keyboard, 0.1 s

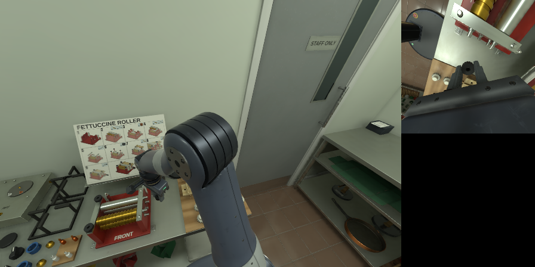R -185 603 351, 0 100 0, -85 1 53, 29. Base. Camera 749, 0 59 81, 100 0 0

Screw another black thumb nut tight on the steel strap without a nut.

> a11 r6 w5 q8 x10
